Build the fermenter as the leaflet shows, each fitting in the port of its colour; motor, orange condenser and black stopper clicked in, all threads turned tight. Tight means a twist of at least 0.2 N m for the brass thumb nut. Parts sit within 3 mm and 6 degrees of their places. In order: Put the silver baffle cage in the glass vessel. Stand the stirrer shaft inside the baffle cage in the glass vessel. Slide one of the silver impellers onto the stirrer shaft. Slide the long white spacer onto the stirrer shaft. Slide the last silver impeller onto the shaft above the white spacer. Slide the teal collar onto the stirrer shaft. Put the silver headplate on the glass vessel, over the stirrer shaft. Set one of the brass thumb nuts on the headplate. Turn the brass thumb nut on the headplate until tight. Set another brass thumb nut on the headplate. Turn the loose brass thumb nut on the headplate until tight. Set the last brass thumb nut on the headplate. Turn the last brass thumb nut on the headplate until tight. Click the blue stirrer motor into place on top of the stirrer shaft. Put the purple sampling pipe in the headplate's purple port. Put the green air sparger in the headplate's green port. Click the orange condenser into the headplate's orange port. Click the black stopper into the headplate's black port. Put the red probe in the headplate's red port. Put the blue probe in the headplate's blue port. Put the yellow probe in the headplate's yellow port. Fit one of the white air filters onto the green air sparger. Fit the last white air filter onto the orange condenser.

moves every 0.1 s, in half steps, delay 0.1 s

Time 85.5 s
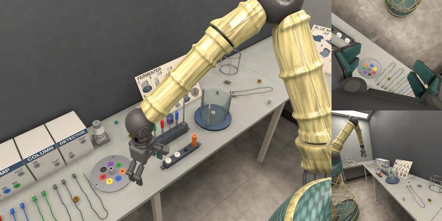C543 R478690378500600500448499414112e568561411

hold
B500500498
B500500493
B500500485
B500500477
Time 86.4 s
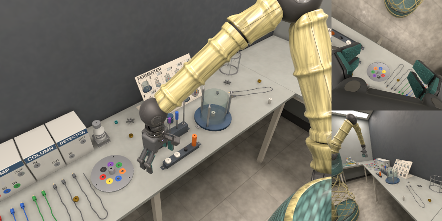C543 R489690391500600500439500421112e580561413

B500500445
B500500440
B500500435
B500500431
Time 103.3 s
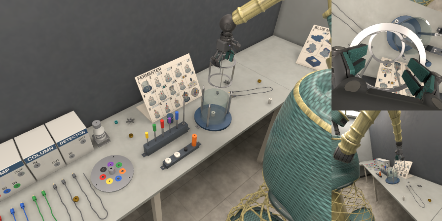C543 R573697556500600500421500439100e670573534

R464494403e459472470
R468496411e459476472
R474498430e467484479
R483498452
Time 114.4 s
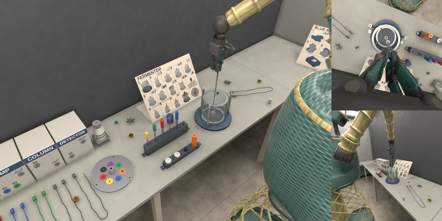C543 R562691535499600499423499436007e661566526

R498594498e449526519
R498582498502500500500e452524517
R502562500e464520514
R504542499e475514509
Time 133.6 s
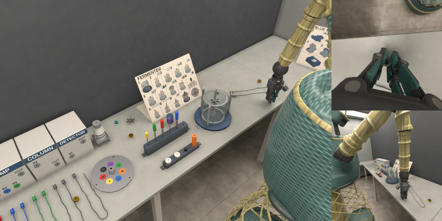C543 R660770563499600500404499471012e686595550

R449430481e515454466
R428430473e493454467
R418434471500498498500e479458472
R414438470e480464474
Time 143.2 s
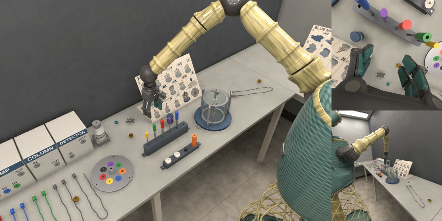C543 R473732500501600499434500425070e567598514

R428556553e456578504
R429556550e457580501
R429556550
R427556551
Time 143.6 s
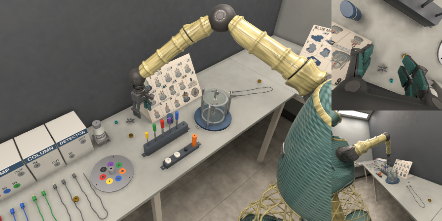C543 R458744512501600499434500425070e557616516

R427556549
R430552546
R440548542
R454536533
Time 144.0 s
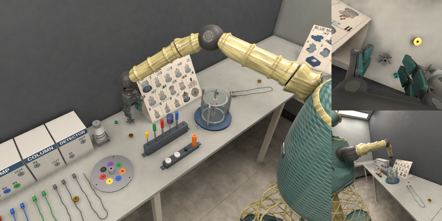C543 R443756523501600499434500425070e547637513

R467524519
R482510510
hold
hold
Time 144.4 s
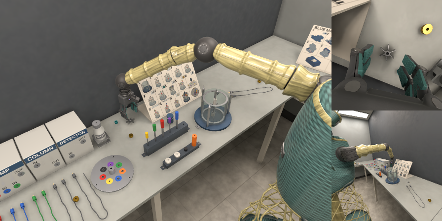C543 R437761528501600500434500425070e542649509

hold
hold
hold
R498514498500490502500e501514506
R498532498500482502500e497532505
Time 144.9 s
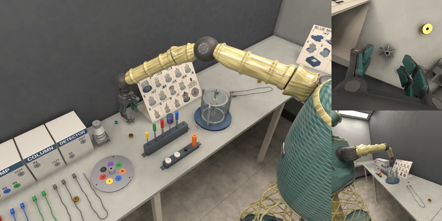C543 R437760528500600500434500425070e542649509

R498554498500480500500
R496564499500482500500
R496552499500488500500
R500534498
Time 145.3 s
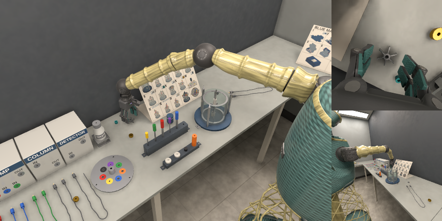C543 R436771528500600500445500417070e541658509

R502514498500500502500
hold
hold
R500500500500500500460
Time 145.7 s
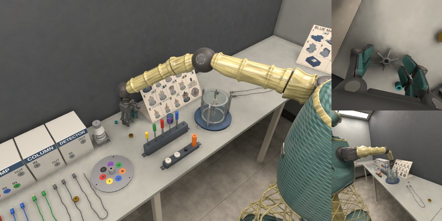C543 R436776527500600500446500416070e541662508

R500500500500500500460
R500500500500500500460
R500498500500500500460
R502500498500500500490
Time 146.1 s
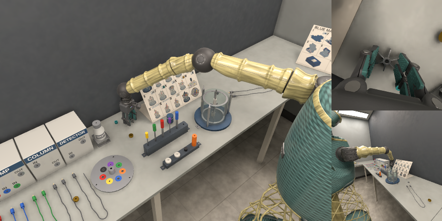C543 R436776528500600500446500416047e541662508

R502500498500500500490
R500498500500500500490
R500498500
hold
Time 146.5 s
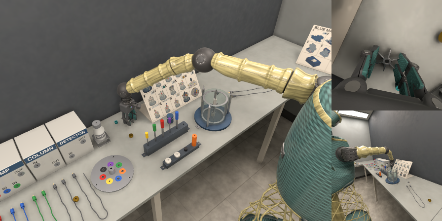C543 R436776528500600500446500416047e541662508

hold
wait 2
R500494500
R500482500
R504458499
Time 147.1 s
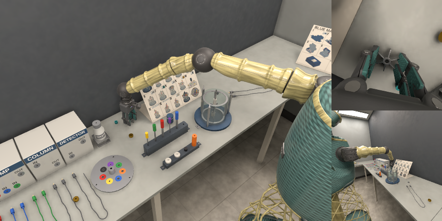C543 R436775528500600500446500416047e541662508

R508432498500504500500
R516410500500508500500e522424526
R525398501500510500500
R529394502500512498500
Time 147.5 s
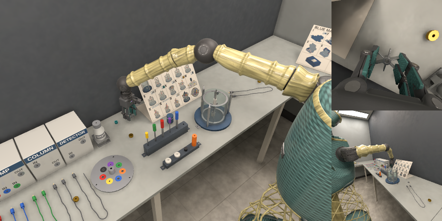C543 R438762528499600500444500417047e544649511

R531394501500512498500
R535396502500516498500e542412522
R546400502500520498500
R562418503498526498500
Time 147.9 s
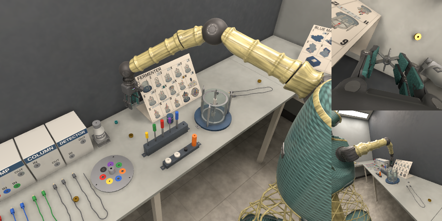C543 R445739528499600501436500423047e552628516

R577438504498532498500
R585462506500536498500e562424523
R587478505500538498500e558436520
R587488505500538498500e555442517
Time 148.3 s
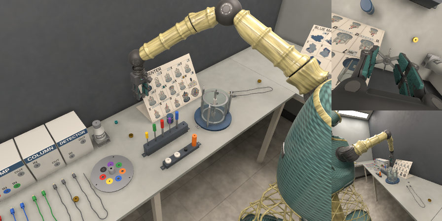C543 R460725528499600500420499440047e565609521

R587490505500538498500e554444511
R587488503500538498500e553444507
R587488503500536498500e552446503
R587488503500536498500e551446499
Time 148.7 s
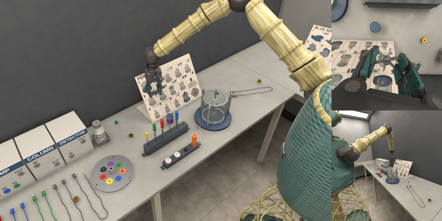C543 R479723529499600500406499465047e578596523

R587490505500538498500e551450497
R587488505500538498500e550450495
R587488505500538498500e549452491
R587488503500538500500e548452487
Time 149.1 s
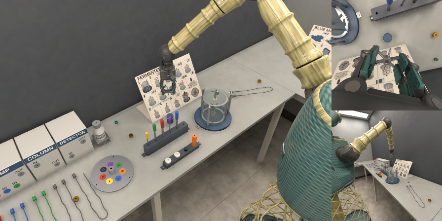C543 R499721530499600500400499493047e589585523

R587488503502536500500e548454485
R587488505502536498500e545456482
R585488506500536498500
R585488504500536498500
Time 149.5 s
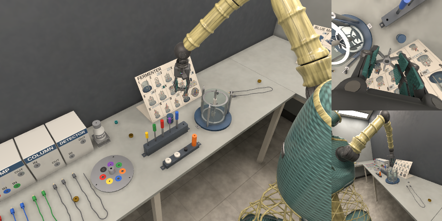C543 R518719531499600500402499521047e600574519

R587488503500536498500
R587488503500538498500e542462478
R585488504500538500500e545464480
R585490506500536500500e540466475
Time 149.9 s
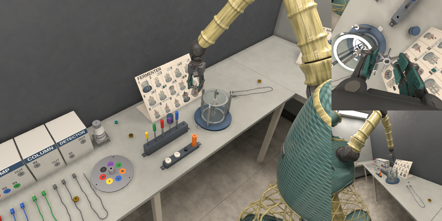C543 R537716531499600500412499547047e610565514

R585492506500536498500e537468473
R580492503502534498500e535472474
R572492503502532498500
R558494502500524498500
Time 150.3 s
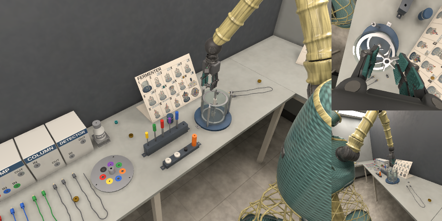C543 R556715532499600500428499570047e620558509

R539496502500516498500
R518498500500508500500
hold
hold
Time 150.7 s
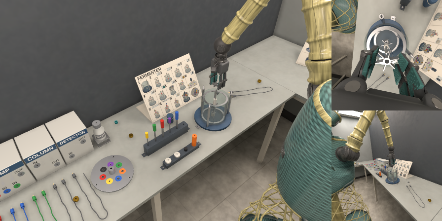C543 R565714532499600500438500579047e624555506

hold
R499516496
R499530494502500498500
R499530496
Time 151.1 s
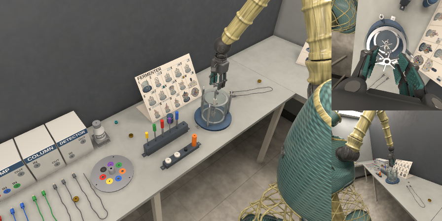C543 R565715532500600500438500579047e622555506

R500522498500500500500
R502520498
R502518500e488512513
R500512498e494508510
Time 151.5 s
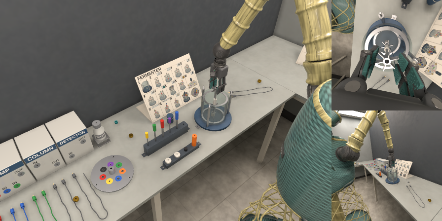C543 R565721531500600500439500579047e616558507

hold
hold
hold
R500522500
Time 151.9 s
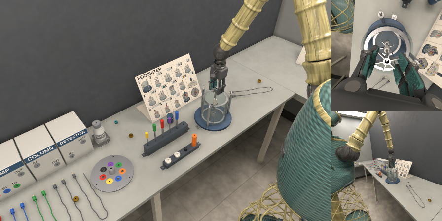C543 R565723531500600500438500579047e615559508

R500548500
R498566500
R498570500
R500564500
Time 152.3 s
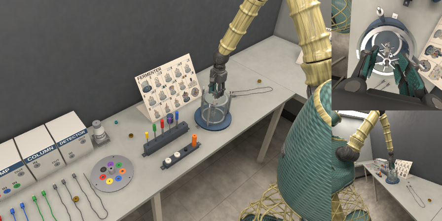C543 R564731531500600500439500579047e608563511

R502556500e457538520
R502538500e473528516
R500526500500500500511
hold
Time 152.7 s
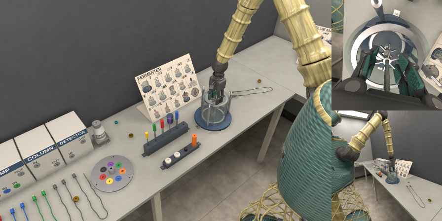C543 R565742532500600500439500579047e599570515

hold
hold
hold
hold
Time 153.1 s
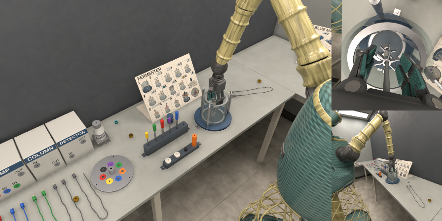C543 R565744532500600500439500579058e598572515

hold
R500478498
R500450498
R502422498
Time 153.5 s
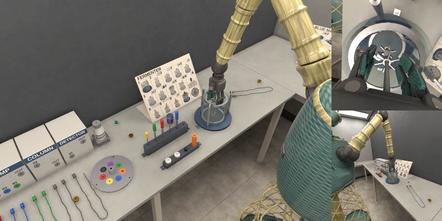C543 R565742532500600500439500579058e599570515

R502404498e584444473
R500400500e591446474
R500406500e582452472
R500426500
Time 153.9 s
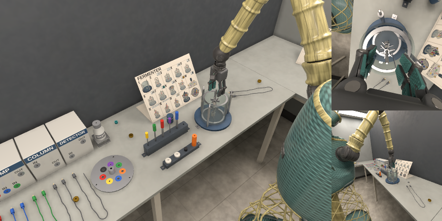C543 R565723531500600500438500579058e616559509

R500448498500500500500
R500474498
hold
hold
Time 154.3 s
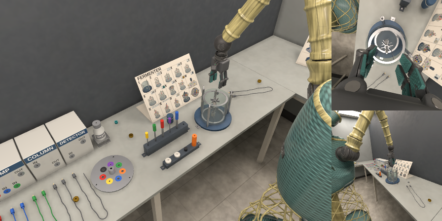C543 R565711531500600500438499579058e626553504

hold
B501500502
B508500512
B521501528
